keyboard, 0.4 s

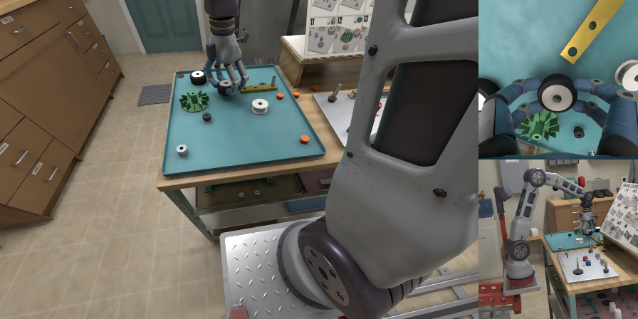R -41 288 483, 0 100 -1, 72 0 -69, 42, tips 19 -30 134, 18 28 130, -18 27 130, -18 -29 130. Base. Camera 317, 0 81 58, 100 0 0

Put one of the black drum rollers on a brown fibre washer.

> d70 r17 s25 e6 x15 thumb -1 3 -1 index 0 -4 -2 middle 0 -3 -2 ring 0 3 -2
